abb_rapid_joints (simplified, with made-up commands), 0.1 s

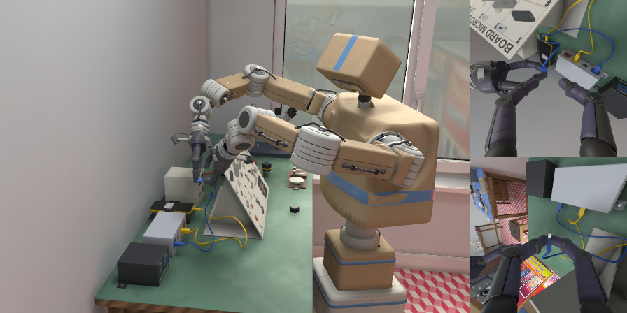R joints 114 19 -112 73 -36 36 -96, 528 -38 210, 11 66 -74, -11 -74 -67, 1, tips 0 -8 145, 0 9 146. L joints 112 29 -94 97 -45 10 82, 498 27 249, 31 -66 -68, 7 73 -68, 33, tips 0 25 146, 0 -24 147. Torso joints 401. Base. Camera 604 1427 785, -12 -94 -33, -99 13 1
T_ROB_R: MoveAbsJ [114.4,19.5,-111.7,73.5,-35.6,35.7,-95.8], v10, fine, tool0;
T_ROB_R: g_MoveTo 0.8;
T_ROB_R: Set_thumb [0.0,-8.4,144.7];
T_ROB_R: Set_index [0.0,9.0,145.8];
T_ROB_L: MoveAbsJ [111.5,29.2,-93.7,97.0,-45.4,9.7,81.6], v10, fine, tool0;
T_ROB_L: g_MoveTo 33.0;
T_ROB_L: Set_thumb [0.0,25.1,146.3];
T_ROB_L: Set_index [0.0,-24.5,146.7];
Set_torso [400.9];
Set_base [0.0,0.0,0.0];

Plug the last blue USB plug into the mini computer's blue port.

T_ROB_R: MoveAbsJ [112.2,18.8,-110.9,70.8,-33.0,38.1,-97.6], v150, fine, tool0;
T_ROB_R: g_MoveTo 0.0;
T_ROB_R: Set_thumb [0.0,23.9,122.0];
T_ROB_R: Set_index [0.0,-36.5,107.6];
T_ROB_L: MoveAbsJ [111.3,28.9,-93.7,96.8,-45.3,9.5,81.6], v20, fine, tool0;
T_ROB_L: g_MoveTo 33.1;
T_ROB_L: Set_thumb [0.0,25.2,146.3];
T_ROB_L: Set_index [0.0,-24.5,146.6];
